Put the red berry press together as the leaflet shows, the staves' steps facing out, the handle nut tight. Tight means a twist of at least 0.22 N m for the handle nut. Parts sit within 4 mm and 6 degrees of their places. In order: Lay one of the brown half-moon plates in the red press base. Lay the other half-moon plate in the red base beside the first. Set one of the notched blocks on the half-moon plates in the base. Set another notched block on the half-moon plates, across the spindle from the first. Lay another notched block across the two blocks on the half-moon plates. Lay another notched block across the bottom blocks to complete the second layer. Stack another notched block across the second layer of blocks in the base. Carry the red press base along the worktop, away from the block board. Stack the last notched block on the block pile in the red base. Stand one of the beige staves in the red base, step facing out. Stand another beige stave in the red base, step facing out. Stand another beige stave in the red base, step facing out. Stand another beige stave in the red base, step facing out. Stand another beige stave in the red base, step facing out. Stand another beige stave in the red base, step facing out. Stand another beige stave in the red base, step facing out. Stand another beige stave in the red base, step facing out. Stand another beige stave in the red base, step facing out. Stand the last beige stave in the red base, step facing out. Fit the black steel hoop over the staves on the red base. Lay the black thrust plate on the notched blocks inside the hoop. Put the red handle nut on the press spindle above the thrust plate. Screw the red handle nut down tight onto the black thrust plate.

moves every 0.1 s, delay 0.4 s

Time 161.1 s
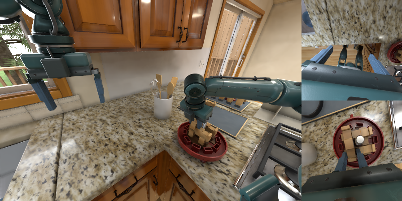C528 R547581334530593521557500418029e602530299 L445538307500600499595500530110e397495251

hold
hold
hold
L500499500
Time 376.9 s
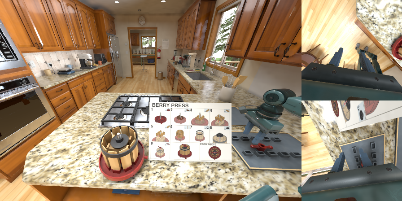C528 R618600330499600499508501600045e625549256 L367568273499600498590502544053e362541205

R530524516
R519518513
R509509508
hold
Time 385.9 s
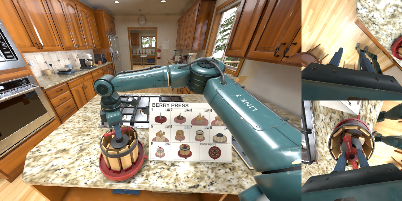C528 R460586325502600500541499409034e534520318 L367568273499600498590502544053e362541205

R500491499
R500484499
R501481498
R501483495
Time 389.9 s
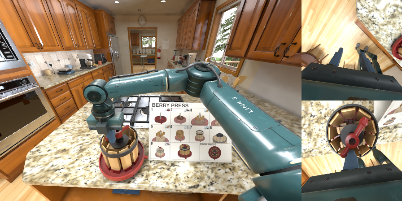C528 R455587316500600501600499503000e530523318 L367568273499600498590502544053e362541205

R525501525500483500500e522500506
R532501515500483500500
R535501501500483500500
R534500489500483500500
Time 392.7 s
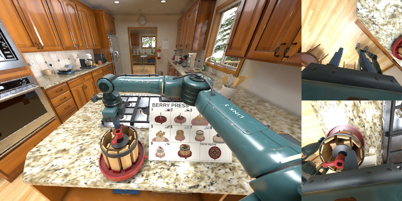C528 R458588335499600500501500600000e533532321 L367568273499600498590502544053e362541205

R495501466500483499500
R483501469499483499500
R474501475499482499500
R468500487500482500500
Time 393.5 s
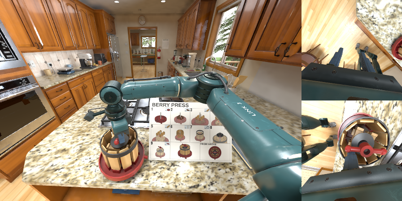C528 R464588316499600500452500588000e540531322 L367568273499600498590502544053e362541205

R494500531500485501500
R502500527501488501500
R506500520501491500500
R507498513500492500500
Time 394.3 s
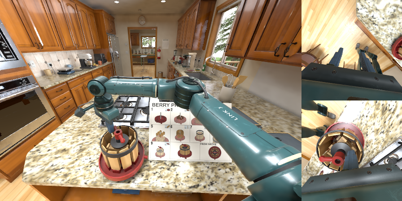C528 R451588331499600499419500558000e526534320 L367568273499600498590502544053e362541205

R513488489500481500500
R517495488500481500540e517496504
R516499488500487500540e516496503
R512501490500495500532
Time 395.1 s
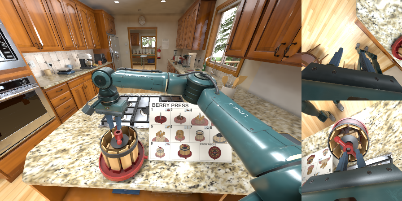C528 R458580326499600499402499519029e533530321 L367568273499600498590502544053e362541205

hold
R500510501501501499500
R500519502
R500522501
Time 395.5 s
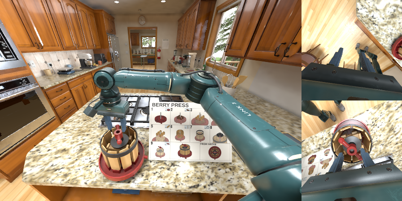C528 R460580325499600499402499519052e535530321 L367568273499600498590502544053e362541205

R501517501500501500471
R500510500
hold
hold
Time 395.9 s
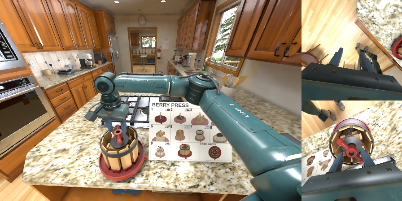C528 R460586325500600500402500519052e535533321 L367568273499600498590502544053e362541205

hold
hold
R500500500500502500500
R500500500500511500500
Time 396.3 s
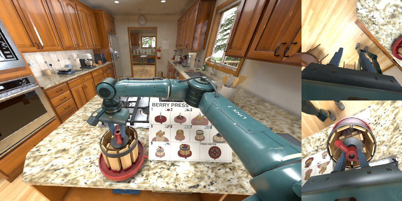C528 R460589325500600500402500520034e535534322 L367568273499600498590502544053e362541205

R500500500500522500500
R500500500500537500500e500494499
R500500500500548500500
R500500500501553501500
R500500500501554501500
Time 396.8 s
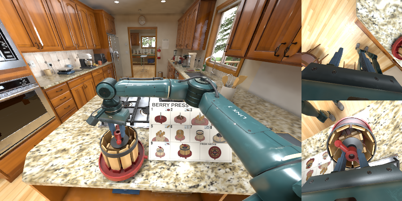C528 R460589325500600500404500526034e535534322 L367568273499600498590502544053e362541205

R499500500501556501500e500494499
R499500501501556501500
R499500501501554501500
R499500501501552501500e501494499
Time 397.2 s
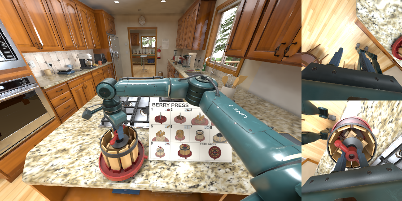C528 R460589325500600499446501584034e535533321 L367568273499600498590502544053e362541205

R499500501501545501500
R500500501501538501500
R500500502501529500500
R500500501501521500500
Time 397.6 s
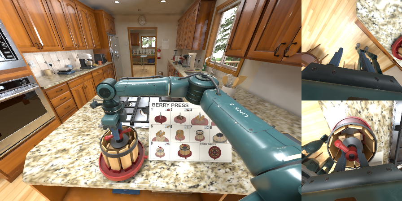C528 R460589325500600499514501599034e535531321 L367568273499600498590502544053e362541205

R500500501501512500500
hold
hold
R500500501500503500513
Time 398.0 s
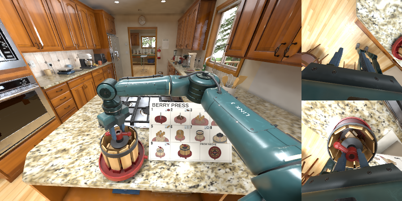C528 R460589325500600499564501577034e535530321 L367568273499600498590502544053e362541205

hold
hold
hold
hold
hold
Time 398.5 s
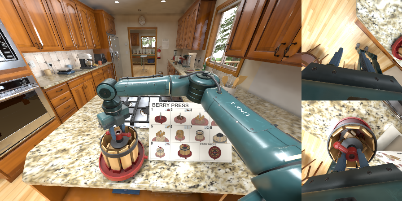C528 R460589325499600500570501571033e535530321 L367568273499600498590502544053e362541205

R500498500
R500489499
R500478499e500487497
R500466499e499481495
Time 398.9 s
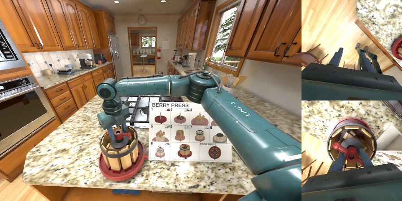C528 R460589325499600500572501570046e535530321 L367568273499600498590502544053e362541205

R500460500e499480494
R500463500e498482494
R500472499
R500485499
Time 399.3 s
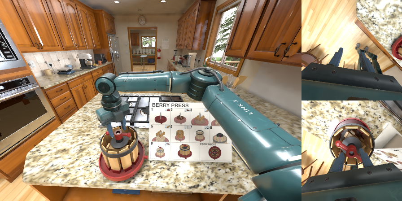C528 R460583325499600500572501569046e536527320 L367568273499600498590502544053e362541205

R500495500
hold
hold
hold
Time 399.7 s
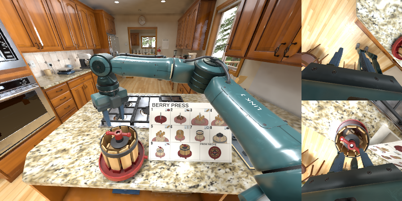C528 R460569325499600500572501569046e535520318 L367568273499600498590502544053e362541205

hold
hold
hold
hold
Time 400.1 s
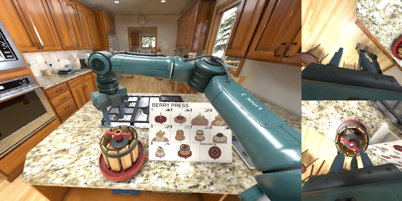C528 R460568325500600500572501569046e535519318 L367568273499600498590502544053e362541205

hold
hold
hold
hold
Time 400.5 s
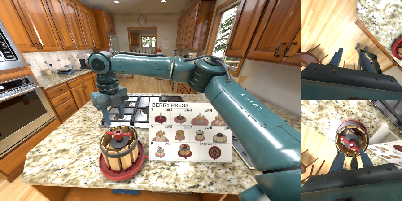C528 R460568325500600500572501569046e535519318 L367568273499600498590502544053e362541205

done
